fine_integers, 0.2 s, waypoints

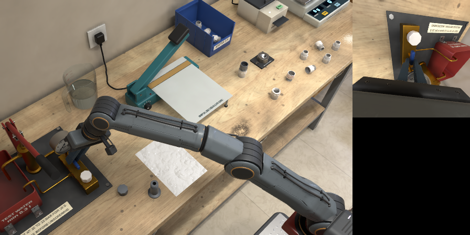R 791 547 980, 31 37 -88, 4 92 40, 15. Camera 126 760 2042, 42 -44 -79, -68 -74 4
79058,54729,97971,1424,27824,5725,1531

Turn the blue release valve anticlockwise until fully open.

79252,55418,97839,-245,27483,5665,0
